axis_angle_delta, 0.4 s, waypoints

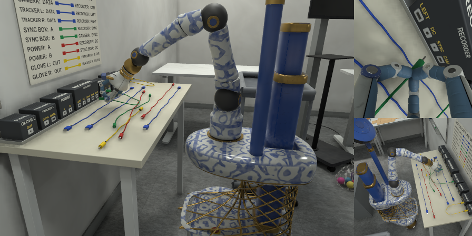R 589 64 845, 67 -1 -74, 35 -88 33, 1, tips 0 -9 133, 5 3 130, -8 6 133. Base. Camera 74 1070 1156, 18 -92 -35, -98 -19 1

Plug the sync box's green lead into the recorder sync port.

position: 0.0 -0.5 -0.4; rotation: 0.03 -0.01 -1.00 1.9; gripper: 0.0; thumb: 0.0 0.6 -0.4; index: -0.4 -0.2 -0.2; middle: 0.7 -0.6 -0.5
base: 0.0 0.0 0.0
